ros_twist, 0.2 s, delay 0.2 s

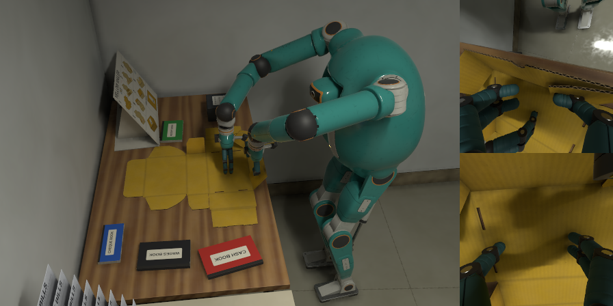R 499 -63 18, 0 1 -100, 10 100 1, 101, tips 0 -59 146, 12 58 147, -12 59 146. L 410 14 55, 0 -40 -91, -3 91 -40, 47, tips 0 32 129, 12 -32 131, -12 -32 131. Base. Camera 706 1414 1238, -12 -78 -62, -99 17 -3

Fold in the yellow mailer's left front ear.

right_twist: {linear: {x: 0.000, y: 0.000, z: 0.000}, angular: {x: 0.00, y: 0.00, z: 0.00}}
right_gripper: {position: 0.086}
right_thumb: {thumb_x: 0.000, thumb_y: 0.000, thumb_z: 0.000}
right_index: {index_x: 0.000, index_y: 0.000, index_z: 0.000}
right_middle: {middle_x: 0.000, middle_y: 0.000, middle_z: 0.000}
left_twist: {linear: {x: 0.007, y: 0.001, z: -0.003}, angular: {x: 0.00, y: 0.00, z: 0.00}}
left_gripper: {position: 0.048}
left_thumb: {thumb_x: 0.000, thumb_y: 0.000, thumb_z: 0.000}
left_index: {index_x: 0.000, index_y: 0.000, index_z: 0.000}
left_middle: {middle_x: 0.000, middle_y: 0.000, middle_z: 0.000}
cmd_vel: {linear: {x: 0.000, y: 0.000}, angular: {z: 0.00}}
